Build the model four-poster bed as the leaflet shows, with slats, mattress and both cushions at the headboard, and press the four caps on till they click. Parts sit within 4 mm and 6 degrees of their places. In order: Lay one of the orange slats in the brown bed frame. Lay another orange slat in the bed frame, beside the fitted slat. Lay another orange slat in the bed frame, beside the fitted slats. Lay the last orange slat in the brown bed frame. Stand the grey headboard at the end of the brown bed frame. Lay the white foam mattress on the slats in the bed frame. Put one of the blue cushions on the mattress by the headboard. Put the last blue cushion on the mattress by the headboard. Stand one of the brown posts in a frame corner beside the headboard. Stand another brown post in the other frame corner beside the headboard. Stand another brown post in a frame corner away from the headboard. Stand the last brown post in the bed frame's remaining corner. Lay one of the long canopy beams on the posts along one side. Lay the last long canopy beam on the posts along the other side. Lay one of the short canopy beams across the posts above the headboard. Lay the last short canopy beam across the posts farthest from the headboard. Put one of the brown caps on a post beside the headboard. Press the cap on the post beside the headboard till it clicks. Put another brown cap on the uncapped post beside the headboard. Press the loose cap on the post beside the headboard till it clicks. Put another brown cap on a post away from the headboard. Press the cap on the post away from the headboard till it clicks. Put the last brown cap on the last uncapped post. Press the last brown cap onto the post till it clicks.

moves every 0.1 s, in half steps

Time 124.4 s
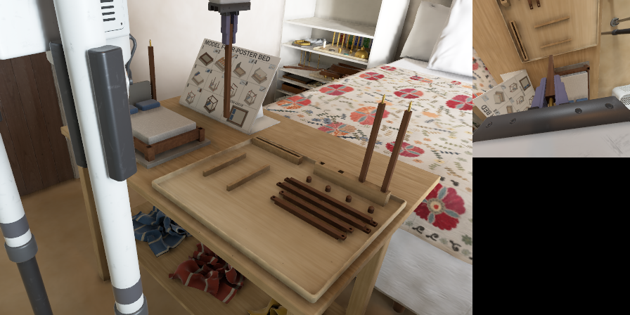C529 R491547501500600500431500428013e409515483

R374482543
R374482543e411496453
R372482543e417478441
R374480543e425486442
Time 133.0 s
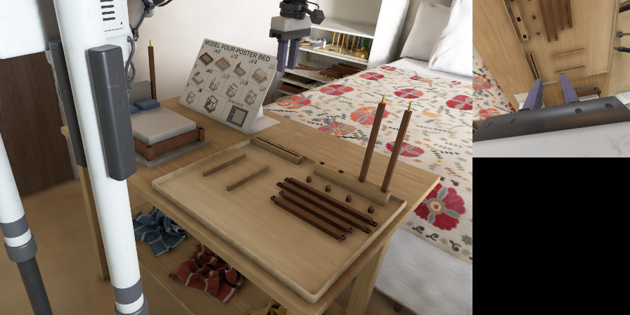C529 R536559480499600500431499428034e447512487

R624500453
R624500453
R624500455500500498500
R626500455
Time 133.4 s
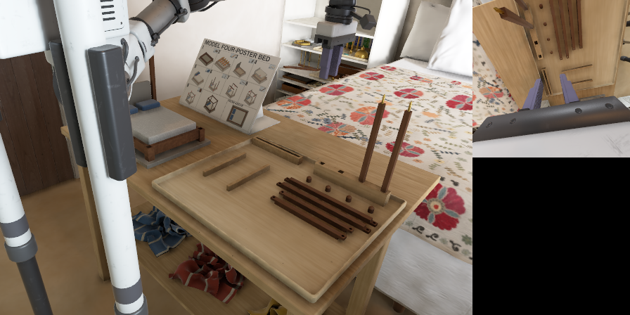C529 R562559470499600500431499428034e473514480

R624502455
R622502455
R612504462
R577514474
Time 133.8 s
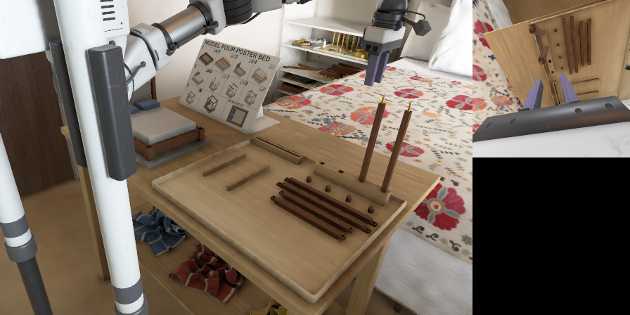C529 R587560461499600500431499428034e498517463

R539522488
R514520501
R504512504
R500508502
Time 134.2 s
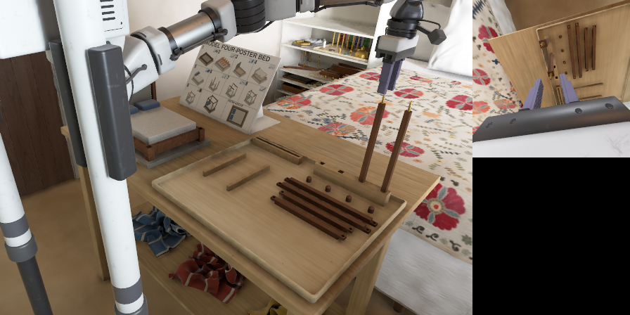C529 R592564460499600500431500428034e503520460

R500504500
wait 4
R500500502
hold
hold
hold
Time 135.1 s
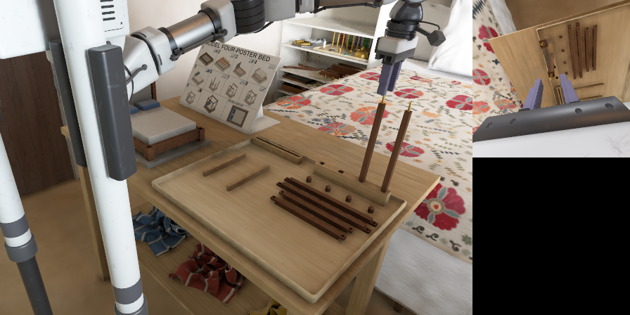C529 R592564460500600500431500428034e503520460

R500520500
R500544500
R500564502
R500570500
